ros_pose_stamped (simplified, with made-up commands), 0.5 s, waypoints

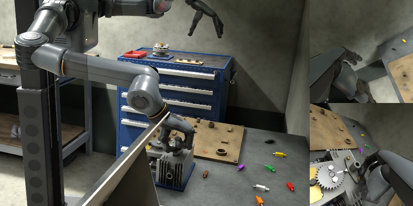R 526 -541 84, 4 4 -100, 92 39 6, 0, tips 17 35 107, 25 56 109, 6 44 70, -13 41 62. L 606 -12 362, 0 0 -100, -100 0 0, 96, tips 17 13 122, 29 -106 123, 6 -107 125, -18 -107 121. Base. Camera 523 -1417 522, -7 95 -32, 99 9 4
right_pose: {position: {x: 0.5262, y: -0.5408, z: 0.0842}, orientation: {x: 0.551, y: 0.834, z: 0.029, w: 0.007}}
right_gripper: {position: 0.0000}
right_thumb: {thumb_x: 0.0168, thumb_y: 0.0353, thumb_z: 0.1070}
right_index: {index_x: 0.0248, index_y: 0.0561, index_z: 0.1089}
right_middle: {middle_x: 0.0056, middle_y: 0.0442, middle_z: 0.0705}
right_ring: {ring_x: -0.0132, ring_y: 0.0406, ring_z: 0.0623}
left_pose: {position: {x: 0.6065, y: -0.0121, z: 0.3624}, orientation: {x: 0.707, y: -0.707, z: -0.001, w: 0.000}}
left_gripper: {position: 0.0960}
left_thumb: {thumb_x: 0.0169, thumb_y: 0.0126, thumb_z: 0.1220}
left_index: {index_x: 0.0291, index_y: -0.1060, index_z: 0.1235}
left_middle: {middle_x: 0.0056, middle_y: -0.1069, middle_z: 0.1246}
left_ring: {ring_x: -0.0180, ring_y: -0.1070, ring_z: 0.1210}
base: {forward: 0.0000, left: 0.0000, turn_left: 0.000}

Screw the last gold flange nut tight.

right_pose: {position: {x: 0.5231, y: -0.5411, z: 0.0830}, orientation: {x: 0.803, y: 0.596, z: 0.027, w: 0.014}}
right_thumb: {thumb_x: 0.0188, thumb_y: 0.0435, thumb_z: 0.1041}
right_index: {index_x: 0.0248, index_y: 0.0492, index_z: 0.1050}
right_middle: {middle_x: 0.0056, middle_y: 0.0442, middle_z: 0.0665}
right_ring: {ring_x: -0.0132, ring_y: 0.0416, ring_z: 0.0593}
left_pose: {position: {x: 0.6063, y: -0.0121, z: 0.3625}, orientation: {x: 0.707, y: -0.707, z: 0.000, w: 0.000}}
base: {forward: 0.0001, left: 0.0000, turn_left: 0.000}
